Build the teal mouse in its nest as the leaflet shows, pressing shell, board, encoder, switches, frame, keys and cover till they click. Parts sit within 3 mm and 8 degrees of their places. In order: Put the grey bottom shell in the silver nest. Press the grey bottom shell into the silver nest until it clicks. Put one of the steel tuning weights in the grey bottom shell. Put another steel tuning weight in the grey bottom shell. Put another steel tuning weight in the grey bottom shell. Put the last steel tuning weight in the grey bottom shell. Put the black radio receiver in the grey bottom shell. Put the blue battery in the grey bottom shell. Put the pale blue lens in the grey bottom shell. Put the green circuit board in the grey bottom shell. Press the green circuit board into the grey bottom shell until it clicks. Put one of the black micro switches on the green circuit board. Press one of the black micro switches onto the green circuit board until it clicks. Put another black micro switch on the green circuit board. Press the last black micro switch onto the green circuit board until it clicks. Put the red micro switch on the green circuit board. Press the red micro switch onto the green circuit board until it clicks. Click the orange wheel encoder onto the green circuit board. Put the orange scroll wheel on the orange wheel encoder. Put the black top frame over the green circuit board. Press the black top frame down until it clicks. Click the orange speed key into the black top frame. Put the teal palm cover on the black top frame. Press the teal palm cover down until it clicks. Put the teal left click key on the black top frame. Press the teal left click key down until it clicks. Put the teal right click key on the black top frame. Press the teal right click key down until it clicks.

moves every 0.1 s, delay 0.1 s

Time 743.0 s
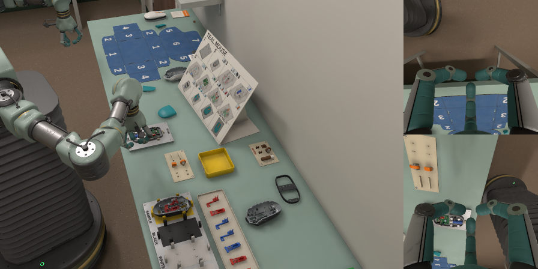C545 R443763504500600500400500507021t500482632i516509632m484509632e427711435 L347774685500600500432500573018t500517633i514491633m485491632e276712669

B526571444
B525569446
B524568447
B524566448
B523564449
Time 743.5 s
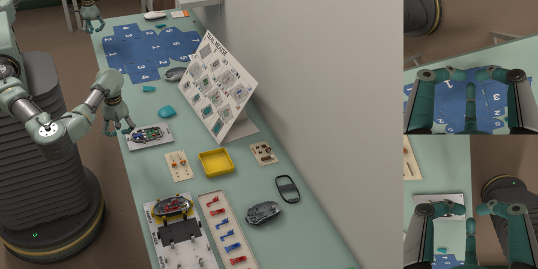C545 R426763519500600500404500528021t500482632i516509632m484509632e392711457 L373774717500600500450500586018t500517633i514491633m485491632e303712721

B522561452
B521559454
B520556457
B518553459
B516549462
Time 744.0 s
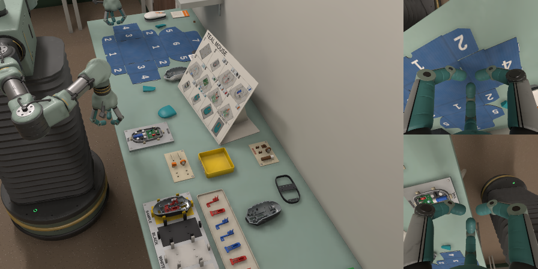C545 R416763532500600500410500544021t500482632i516509632m484509632e372711477 L396775736500600500465500594018t500517633i514491633m485491632e328712752

B515545464
B514541468
B513537471
B511533475
B509529478
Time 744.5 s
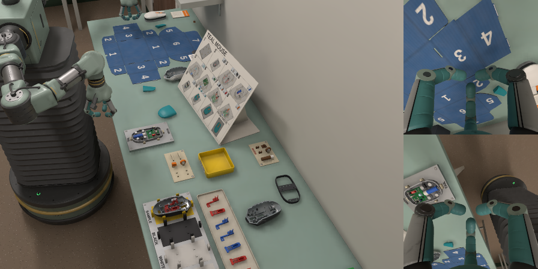C545 R411763541501600500415500553021t500482632i516509632m484509632e362711490 L413775746500600500475500597018t500517633i514491633m485491632e345712768

B508524481
B506519485
B504514489
B503509493
hold
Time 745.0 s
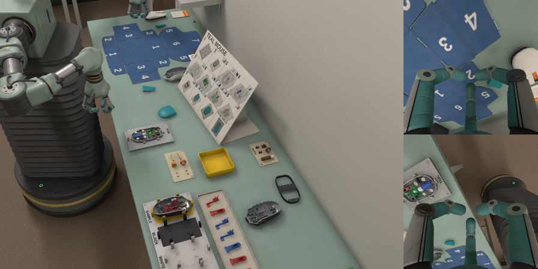C545 R408763547500600500419500558021t500482632i516509632m484509632e356711499 L422775751500600500481500598018t500517633i514491633m485491632e356712778

hold
hold
hold
hold
hold
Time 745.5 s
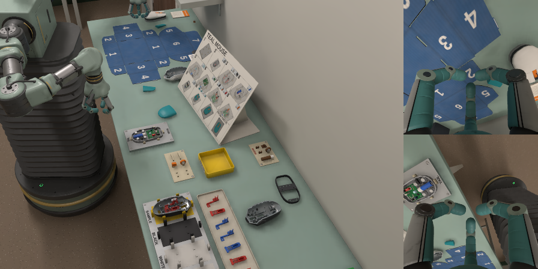C545 R408763546500600500419500558021t500482632i516509632m484509632e355711500 L423774751500600500481500598018t500517633i514491633m485491632e358712779

L504499503499498499500
L510499505497495497500
L521498510495489495500
L531499516492484492500
L544499522490478488500
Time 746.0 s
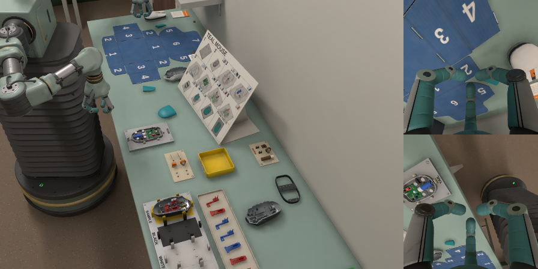C545 R408763547500600500419500558021t500482632i516509632m484509632e355711500 L427774753503600496474504596018t500517633i514491633m485491632e358713778

L554499528489473484500
L561499531489469481500
L563499532489468479500
L564500532491467478500
L563501531493468478500
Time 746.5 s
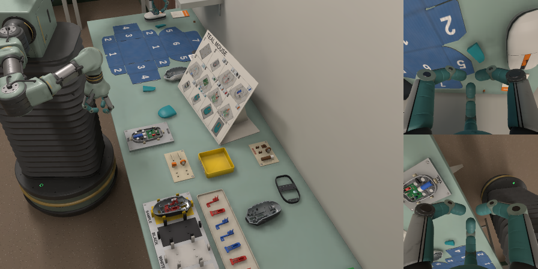C545 R408763547500600500419500558021t500482632i516509632m484509632e355711500 L454774765533594487440531574018t500517633i514491633m485491632e364718775

L557505527495471480500
L548510522497475482500
L535512516498482486500
L523511511499487490500
L512506506
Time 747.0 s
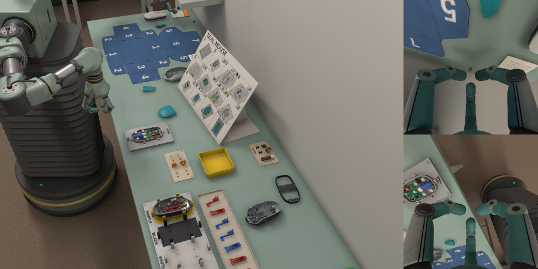C545 R408763547500600500419500558021t500482632i516509632m484509632e355711500 L473778774554584496429548551018t500517633i514491633m485491632e370724772

hold
hold
L500499499
hold
hold
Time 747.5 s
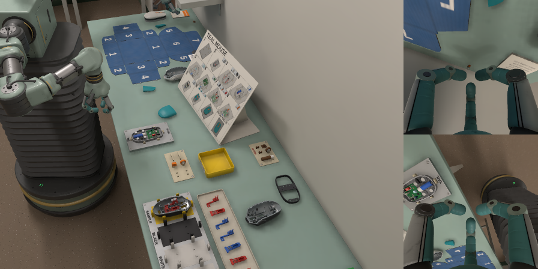C545 R408763547500600500419500558021t500482632i516509632m484509632e355711500 L475779775557582498428551548018t500517633i514491633m485491632e371726770

hold
L498498500 B500501499
B499502498
L497498500500499500500 B499503497
L496499500 B498504496
L495499500500498500500 B498506495
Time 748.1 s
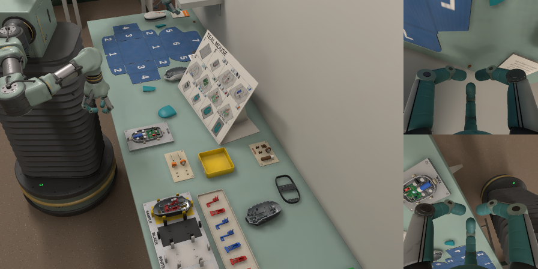C545 R407763547500600500419500559021t500482632i516509632m484509632e354711500 L476779775557582498429551548018t500517633i514491633m485491632e371726771

L495499501 B497507494
L495498501500498500500 B497507493
L494499501500498500500 B497508492
L493498500500498500500 B496510491
L493499500500498500500 B496511490
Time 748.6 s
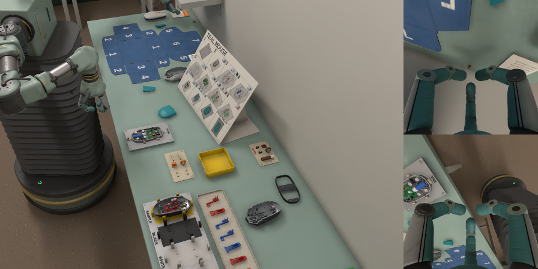C545 R403763548500600500421500561021t500482632i516509632m484509632e348711504 L476779775557582498428551548018t500517633i514491633m485491632e371726775

L493499501500498500500 B496511490
L492499501500497500500 B496511489
L492499500500497500500 B495512488
L491498500500497500500 B494513487
L491498501500497499500 B494514487
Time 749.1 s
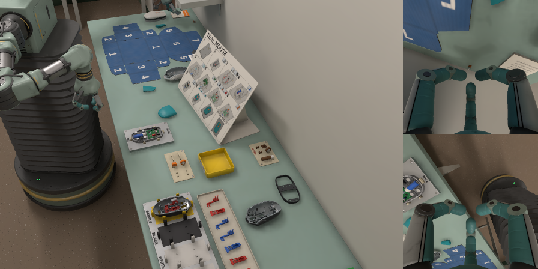C545 R398763551500600500423500564021t500482632i516509632m484509632e342711507 L476779774557582498429550549018t500517633i514491633m485491632e372726779

L491498501500497500500 B494515486
L491499501500496500500 B495516486
L491499501500496500500 B494516486
L490499501500496500500e495497504 B494515485
L489499501500496500500e495497504 B494516485
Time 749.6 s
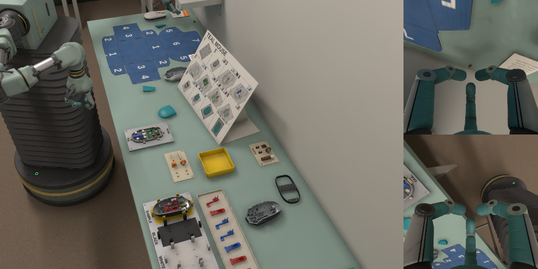C545 R389763555500600500427500568021t500482632i516509632m484509632e330711515 L476779775557582498429551549018t500517633i514491633m485491632e373725788

L489497500500496500500e494496504 B494516485
L490498501500496500500 B494516485
L490499501500497500500 B494516484
L490499500500497500500 B493517484
L490499501500496500500 B493517485
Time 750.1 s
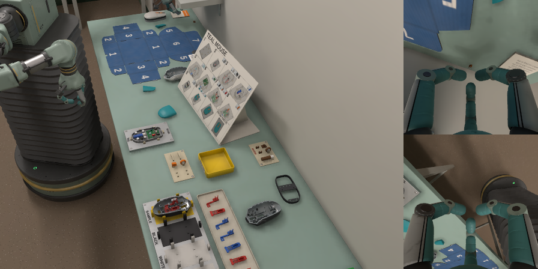C545 R381763559500600500431500572021t500482632i516509632m484509632e319711523 L477779774557582498429551549018t500517633i514491633m485491632e375724795

L489498501500496500500 B494516485
L490498501500496500500 B494515485
L490499500500497500500 B494515485
L490499500500496500500 B494515486
L490499501 B495515486
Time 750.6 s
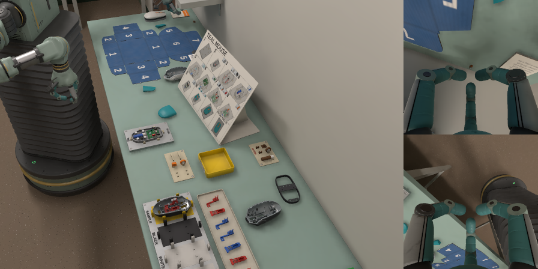C545 R373763564500600500435500576021t500482632i516509632m484509632e309711531 L477779774557582498429551549018t500517633i514491633m485491632e378723802

L491499501500497500500 B495514487
L492499501500497500500 B495513488
L492498501500497500500 B495513488
L492498500500497500500e497507501 B495512488
L492498501500497500500e496511501 B495511489
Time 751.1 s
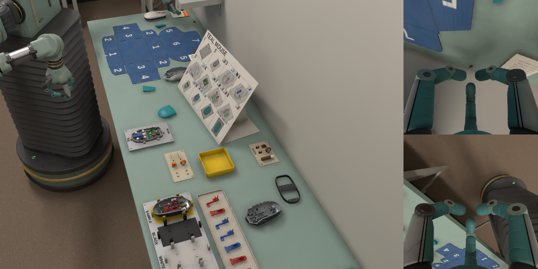C545 R367763568500600500438500579021t500482632i516509632m484509632e303711537 L477779774557582498429551549018t500517633i514491633m485491632e380723806

L493499500500497500500e497513500 B496510491
L493498500e497511500 B497510492
L495499500500498500500e498508500 B497509492
L495499501500498500500e498508500 B497507492
L495498500e498507500 B497506494
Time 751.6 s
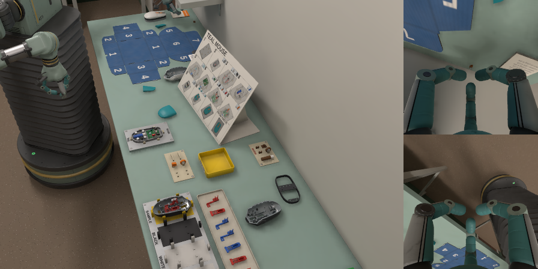C545 R362763572500600500441500581021t500482632i516509632m484509632e297711544 L477779774557582498429550549018t500517633i514491633m485491632e382727810

L495497500e499508499 B498505495
L496498500500499499500 B498505496
L497499500500499500500 B499504497
B499502498
hold
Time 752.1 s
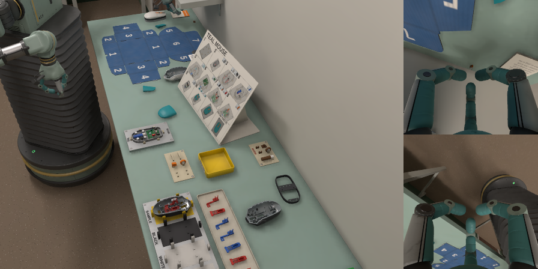C545 R360763573501600500442500582021t500482632i516509632m484509632e295711546 L476779774557582498429551549018t500517633i514491633m485491632e382729812

hold
hold
hold
hold
L500499501501502500500t500499500i499501499m501501500
L502499501502505500500t500496498i495503497m505503497
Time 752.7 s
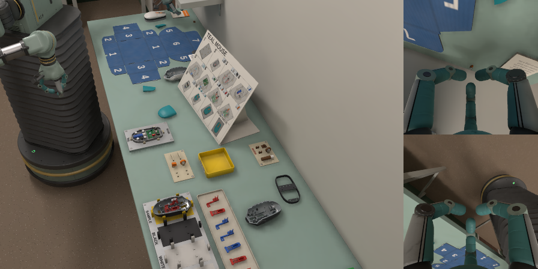C545 R359763573500600500443500582021t500482632i516509632m484509632e294711546 L476779774557582498429550549018t500517633i514491633m485491632e383729812

L506498502504510500500t500498499i497502498m502501499
L509498503506516499500t500495497i494504496m506503496
L514499505508523498500t500501502i502499502m499499502
L517500506510529497500t500502501m498499502
L521503507512535495500t500503502
